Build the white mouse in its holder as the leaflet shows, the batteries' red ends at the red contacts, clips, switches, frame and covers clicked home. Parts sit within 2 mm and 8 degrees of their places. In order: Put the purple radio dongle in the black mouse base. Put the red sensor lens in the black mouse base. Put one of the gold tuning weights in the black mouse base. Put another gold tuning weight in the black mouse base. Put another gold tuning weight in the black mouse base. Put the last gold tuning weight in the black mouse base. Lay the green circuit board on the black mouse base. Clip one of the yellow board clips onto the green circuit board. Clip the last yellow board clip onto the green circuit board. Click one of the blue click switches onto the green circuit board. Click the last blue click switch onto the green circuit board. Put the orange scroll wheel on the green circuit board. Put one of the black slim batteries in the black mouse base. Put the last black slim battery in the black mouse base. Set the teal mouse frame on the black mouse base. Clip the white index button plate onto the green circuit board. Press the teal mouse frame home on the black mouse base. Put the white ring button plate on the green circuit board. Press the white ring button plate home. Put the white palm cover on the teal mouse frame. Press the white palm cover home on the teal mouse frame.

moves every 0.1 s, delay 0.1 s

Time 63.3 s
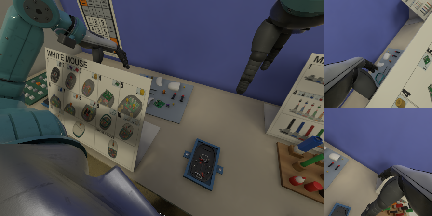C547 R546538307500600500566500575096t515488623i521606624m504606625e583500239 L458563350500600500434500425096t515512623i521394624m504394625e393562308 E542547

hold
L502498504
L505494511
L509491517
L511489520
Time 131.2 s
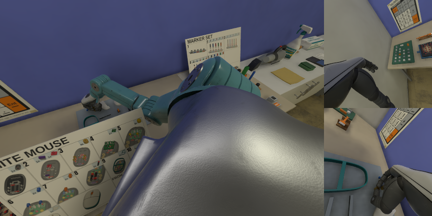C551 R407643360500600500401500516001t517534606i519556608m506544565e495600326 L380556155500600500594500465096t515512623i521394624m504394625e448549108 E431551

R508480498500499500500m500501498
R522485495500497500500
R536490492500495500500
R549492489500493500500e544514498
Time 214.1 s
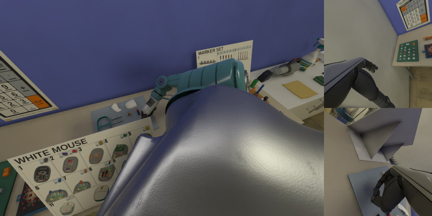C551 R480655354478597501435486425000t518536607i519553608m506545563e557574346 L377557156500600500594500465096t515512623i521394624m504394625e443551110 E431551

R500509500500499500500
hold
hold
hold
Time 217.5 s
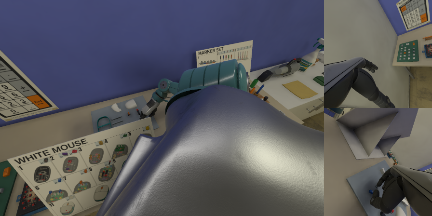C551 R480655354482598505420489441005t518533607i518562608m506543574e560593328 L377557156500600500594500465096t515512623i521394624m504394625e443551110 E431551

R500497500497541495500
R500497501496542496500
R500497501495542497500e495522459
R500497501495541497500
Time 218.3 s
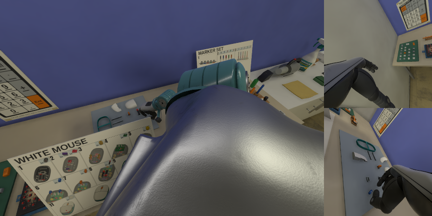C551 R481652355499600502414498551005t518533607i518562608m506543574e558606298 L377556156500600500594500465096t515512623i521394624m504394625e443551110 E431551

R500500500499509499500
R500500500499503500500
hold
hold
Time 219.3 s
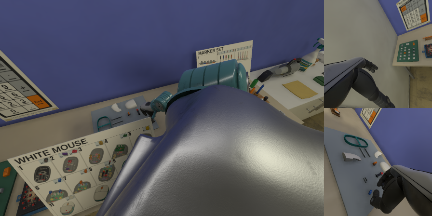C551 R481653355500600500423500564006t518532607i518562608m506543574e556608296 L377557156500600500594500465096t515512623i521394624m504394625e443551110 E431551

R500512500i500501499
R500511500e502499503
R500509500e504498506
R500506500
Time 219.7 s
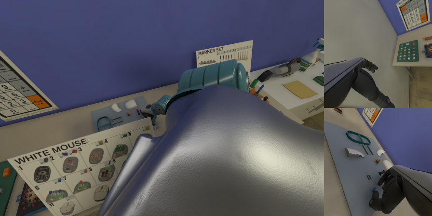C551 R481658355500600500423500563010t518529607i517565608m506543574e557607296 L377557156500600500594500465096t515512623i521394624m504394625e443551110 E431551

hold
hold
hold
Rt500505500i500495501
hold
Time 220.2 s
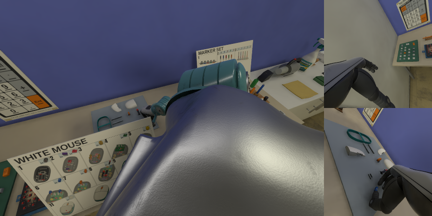C551 R481660355500600500423500563010t518529607i517565607m506543574e557607297 L377556156500600500594500465096t515512623i521394624m504394625e443551110 E431551

Ri501495500
Ri501494500
Rt500501500i501494500
Rt500501500i500495500
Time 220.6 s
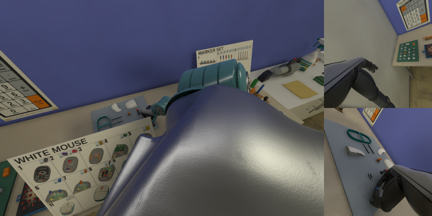C551 R481660355500600500423500563002t518534607i518558608m506543574e557607297 L377556156500600500594500465096t515512623i521394624m504394625e443551110 E431551

Rt500499499i500499499
Rt500501498i500497497m500500499
Rt501502498i501497497m500500497
Rt501504498i501496498
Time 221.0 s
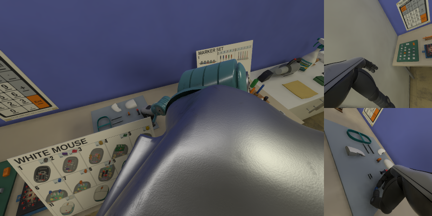C551 R481660355500600500423500563002t517533606i519557608m507543573e557607297 L377556156500600500594500465096t515512623i521394624m504394625e443551110 E431551

Rm500500497
Rt500504498i501495498m500500497
R500500500i501494497m500500497
R500496500t500505498m500500497
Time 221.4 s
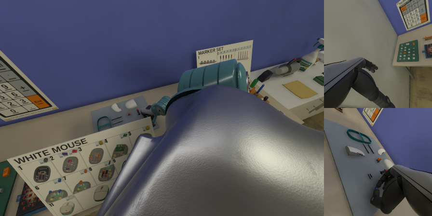C551 R481660355500600500423500563001t518534606i519557608m507543569e557607297 L377556156500600500594500465096t515512623i521394624m504394625e443551110 E431551

R500488500
R501481500m500500497
R505480499500501500500
R514483496499504500500m500500497
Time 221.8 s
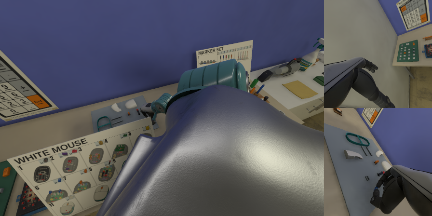C551 R481654355500600500423500564001t518534606i519557608m507543566e558606297 L377556156500600500594500465096t515512623i521394624m504394625e443551110 E431551

R528488492499508500500e523487486
R541492488500511500500e539474484
R552494484500514500500m500501499e548462481
R557496482499515501500e542461468
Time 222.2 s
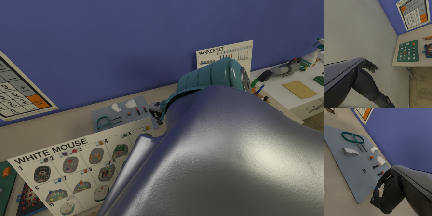C551 R495649351500600500432500573001t518534606i519557608m507543564e568600292 L377556156500600500594500465096t515512623i521394624m504394625e443551110 E431551

R559499482499516501500e529465454
R559501482500517501500
R559504483500516500500
R554506485500514500500e512467467
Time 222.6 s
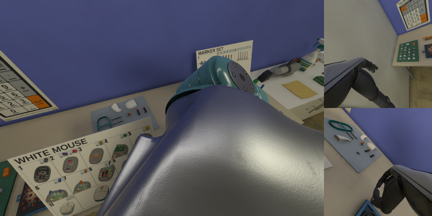C551 R521649344498600499451500587002t518534606i519557608m507544563e582585275 L377557156500600500594500465096t515512623i521394624m504394625e443551110 E431551

R545508487500512500500e513468482
R530512491499509500500e509479493
R514516495e504493502
R504514499500501500500e501502505
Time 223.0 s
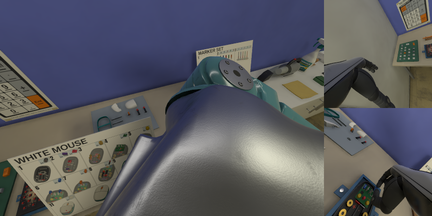C551 R537653339498600499466500594002t518534606i519557608m507544563e587573265 L377557156500600500594500465096t515512623i521394624m504394625e443551110 E431551

R500507500e500503503
R500502500
R500500500
hold
hold
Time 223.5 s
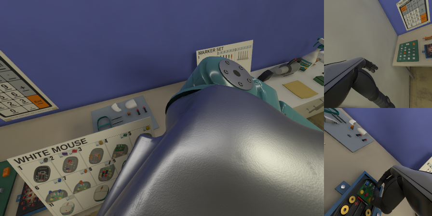C551 R538655339498600499466500594002t518534606i519557608m507544563e587572267 L377556156500600500594500465096t515512623i521394624m504394625e443551110 E431551

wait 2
R501501500499501501500
R501502500498502502500
R501503500
R500503500
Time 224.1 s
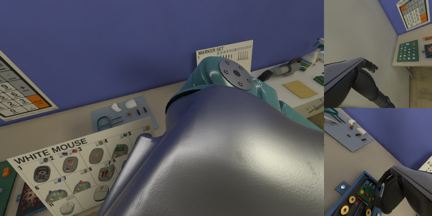C551 R538656339496600498467501594002t518534606i519557608m507544563e587572267 L377556156500600500594500465096t515512623i521394624m504394625e443551110 E431551

R500502500
R500502500
hold
hold
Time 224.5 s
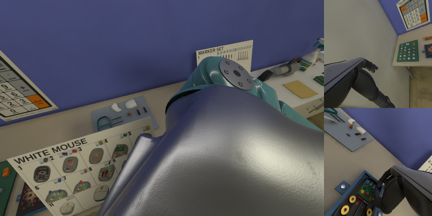C551 R538657339496600497467501595002t518534606i519557608m507544563e587573267 L377556156500600500594500465096t515512623i521394624m504394625e443551110 E431551

hold
R500502500499500499500t501507496i501492496m500501500
R500504499497500499500t501508496
R500507499496500499500
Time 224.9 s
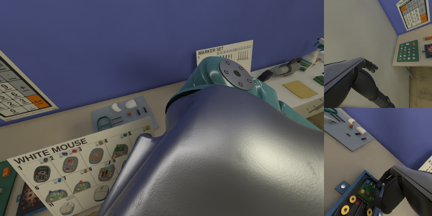C551 R538657339496600497467502595002t518534606i519557608m507544563e587573268 L377556156500600500594500465096t515512623i521394624m504394625e443551110 E431551

R501509499496500499500i502491495
R501510499496500499500
R501511498496500498500
hold
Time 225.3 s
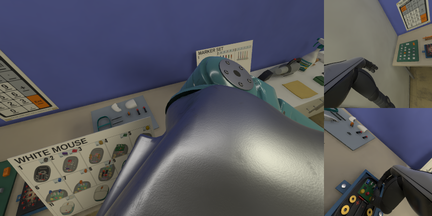C551 R538658339497600492467506594002t518534605i519558607m507545563e588573272 L377556156500600500594500465096t515512623i521394624m504394625e443551111 E431551

hold
R500507499
R500504499
R500501500
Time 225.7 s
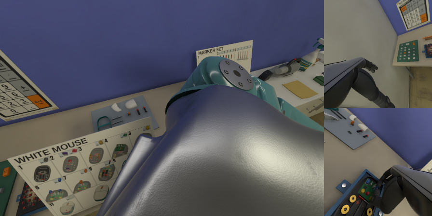C551 R538658339498600491467508594002t518534605i519558607m507545563e589573273 L377556157500600500594500465096t515512623i521394624m504394625e443551111 E431551

R500499500
R500499500
hold
hold
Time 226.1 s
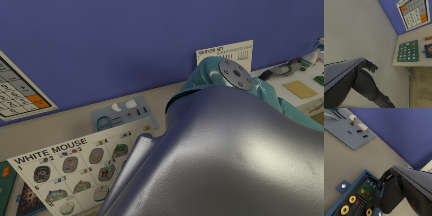C551 R538657338499599490467509594002t518534606i519557608m507545563e589572273 L377556156500600500594500465096t515512623i521394624m504394625e443551110 E431551

hold
Rt500504498i500495498
Rt500500499i500499500
Rt500499500i500501500
Rt500498500i500502500
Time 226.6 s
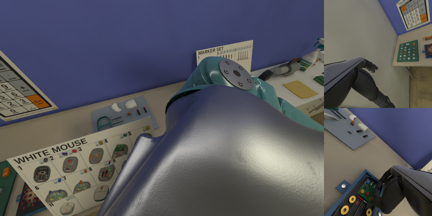C551 R538657339499599490467509594002t518534606i518557609m507545563e589572273 L377556156500600500594500465096t515512623i521394624m504394625e443551110 E431551

Rt500497501i500503500
Rt500496500i500504500
Ri500506500m500499504
Rt500499500m500500506
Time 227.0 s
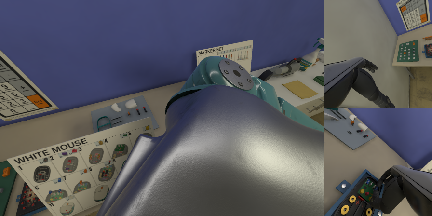C551 R538657338499599490467509594007t518531606i519560608m507545563e589572273 L377556156500600500594500465096t515512623i521394624m504394625e443551110 E431551

Ri499502499m500500506
Rm500500506
Rm500499505
hold
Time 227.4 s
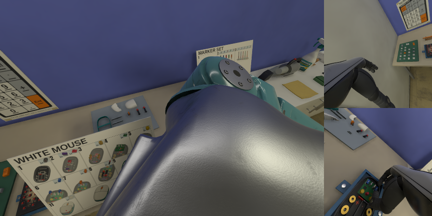C551 R538657338499599490467509594010t518530606i518564608m507545570e589572273 L377556156500600500594500465096t515512623i521394624m504394625e443551110 E431551

hold
R499490500t499494501i499506500m500500501e500497496
R497481501t498492502e498498491
R484482505501499500500t499495500e494509496
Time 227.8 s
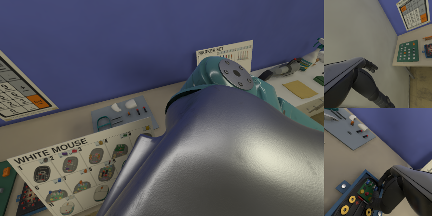C551 R538656339499599490467509594011t518528607i518565608m507544574e589572272 L377556156500600500594500465096t515512623i521394624m504394625e443551110 E431551

R468488511502498500500e488525506
R454492516503498500500e482537516
R446494519503498499500e476544524
R442494520503497499500e476540538
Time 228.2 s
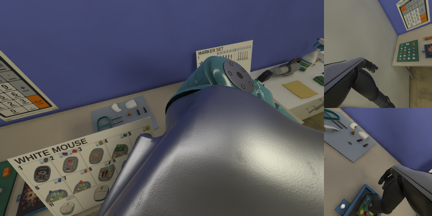C551 R526650343499600493465507594019t517523607i517570608m507544574e584581274 L377556156500600500594500465096t515512623i521394624m504394625e443551110 E431551

R442494520504497500500e478531548
R447495518504498500500e474528544
R453496516503498500500e469527533
R464497512502498500500
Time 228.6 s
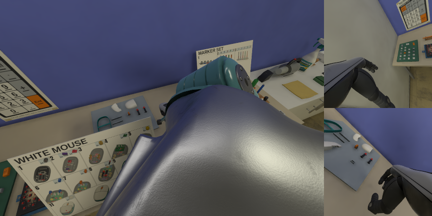C551 R501648351500600498462502592019t517523607i517570608m507544574e573596291 L377556156500600500594500465096t515512623i521394624m504394625e443551110 E431551

R475497508
R488499504501499500500
hold
R500500500
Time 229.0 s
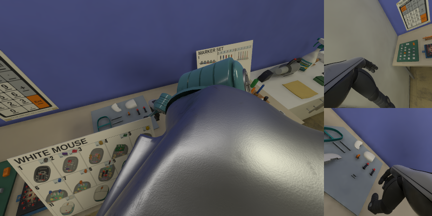C551 R490647355500600500460500592019t517523607i517570608m507544574e564602298 L377556156500600500594500465096t515512623i521394624m504394625e443551110 E431551

hold
hold
Re508492513
Re514483527
Re515479533
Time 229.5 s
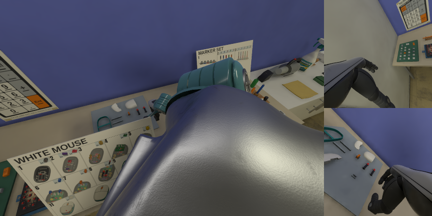C551 R490647355500600500460500592019t517523607i517570608m507544574e566601300 L377556156500600500594500465096t515512623i521394624m504394625e443551110 E431551

Re512478534
Re509477534
Re506476534
R500500500e504476534
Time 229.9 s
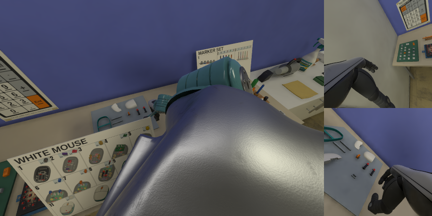C551 R490647355500600500460500592019t517523607i517570608m507544574e571592314 L377556156500600500594500465096t515512623i521394624m504394625e443551110 E431551

Re501483524
hold
hold
hold
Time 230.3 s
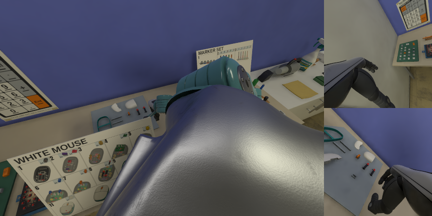C551 R490647355500600500460500592019t517523607i517570608m507544574e572585324 L377556156500600500594500465096t515512623i521394624m504394625e443551110 E431551

hold
R491502503
R480503505
R468505508500499500500
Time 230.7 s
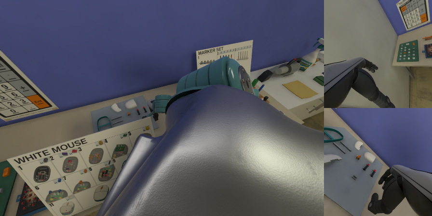C551 R487647356500600500460500592019t517523607i517570608m507544574e571586324 L377556156500600500594500465096t515512623i521394624m504394625e443551110 E431551

R459506510500498500500
R452506512500498500500e455519517
R448505513500498500500
R451503513500498500500
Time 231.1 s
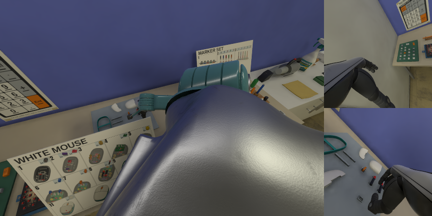C551 R469650360501600500458500591019t517523607i517570608m507544574e555594330 L377556156500600500594500465096t515512623i521394624m504394625e443551110 E431551

R457501511500498501500
R468500508
R478500505
R489501502
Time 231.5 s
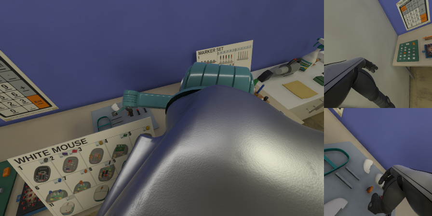C551 R453650364500600500456500590019t517523607i517570608m507544574e538600333 L377556156500600500594500465096t515512623i521394624m504394625e443551110 E431551

R497500501
hold
hold
hold
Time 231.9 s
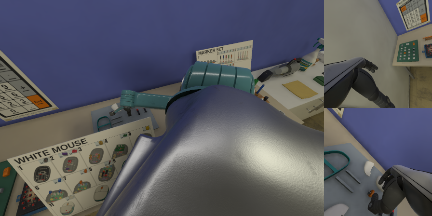C551 R451650365500600500456500590019t517523607i517570608m507544574e535600333 L377556156500600500594500465096t515512623i521394624m504394625e443551110 E431551

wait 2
R502505500500501500500
R504511499500502500500
R503513499500502500500
R501512500
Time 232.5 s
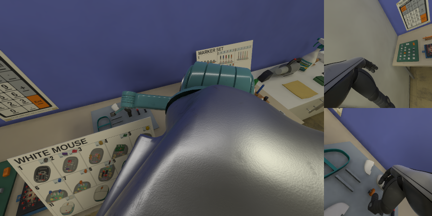C551 R452653364500600500457500590019t517523607i517570608m507544574e535601332 L377556156500600500594500465096t515512623i521394624m504394625e443551110 E431551

R500511500
R500510500
R500506500
hold
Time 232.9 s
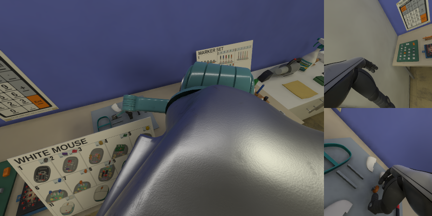C551 R452658364500600500458500591019t517523607i517570608m507544574e535602330 L377556156500600500594500465096t515512623i521394624m504394625e443551110 E431551

hold
Rt500503500i500497500
Rt501505500i501495500
hold
Ri501495500
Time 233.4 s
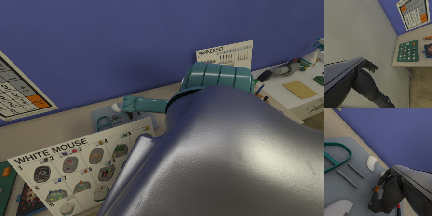C551 R452658364500600500458500591014t517527607i517566608m507544574e535602330 L377556156500600500594500465096t515512623i521394624m504394625e443551110 E431551

Rt500502499i500495500
Ri500495500
Rt500502500i500495500
Rt500502500i500501500
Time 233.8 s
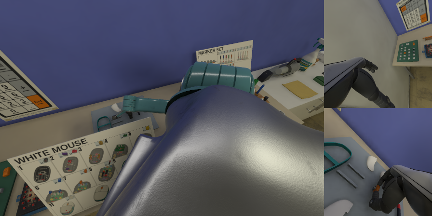C551 R452658364500600500458500591009t517529606i518562608m507544574e535602330 L377556156500600500594500465096t515512623i521394624m504394625e443551110 E431551

Rt500501499i500498498
Rt500503498i501496497m500500497
Rt500504498i501494497
Rm500500497
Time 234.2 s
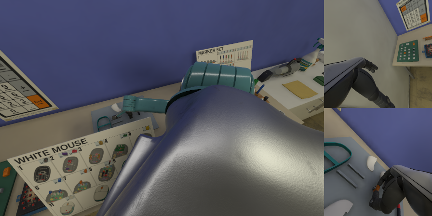C551 R452658364500600500458500591008t518530606i518562608m507544572e535602330 L377556156500600500594500465096t515512623i521394624m504394625e443551110 E431551

Rm500500497
Rm500500497
Rm500500497
R500499500
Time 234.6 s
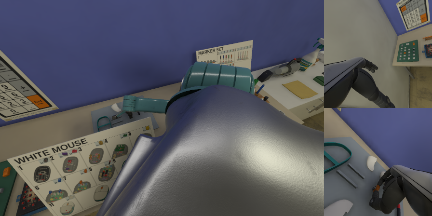C551 R452658364500600500458500591008t518530607i518562608m507544569e535602330 L377556156500600500594500465096t515512623i521394624m504394625e443551110 E431551

R500492500m500500497
R500485500e502494507
R503481499
R508481498499501501500m500500497
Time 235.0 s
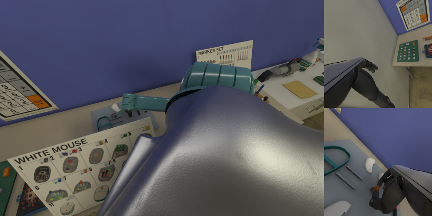C551 R452654364500600500458500591008t518530607i518562608m507544566e535601331 L377557156500600500594500465096t515512623i521394624m504394625e443551110 E431551

R520486493498501502500
R533491489498501503500
R545493485498502505500m500501499
R553493483498502506500
